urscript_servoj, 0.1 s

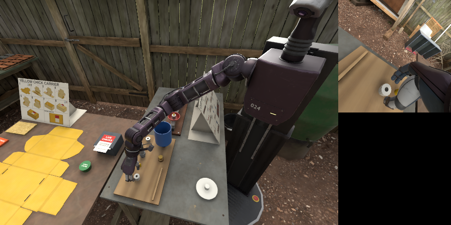R joints 34 43 -33 66 61 -57 -19, 542 -328 66, -13 -5 -99, 92 36 -14, 38, tips 12 14 104, 19 65 105, 5 65 106, -8 34 55, -18 33 50. Torso joints 731. Base. Camera 685 55 758, -54 -54 -65, -69 72 -3
servoj([0.5904, 0.7591, -0.5729, 1.1568, 1.0673, -0.9919, -0.3396])
rq_move(134)
set_thumb([0.012, 0.014, 0.104])
set_index([0.019, 0.065, 0.105])
set_middle([0.005, 0.065, 0.106])
set_ring([-0.008, 0.034, 0.055])
set_little([-0.018, 0.033, 0.050])
set_torso([0.731])
set_base([0.000, 0.000, 0.0000])

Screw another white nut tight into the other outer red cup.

servoj([0.5809, 0.7305, -0.5763, 1.0984, 1.0688, -0.9504, -0.3794])
set_base([0.000, 0.000, -0.0001])
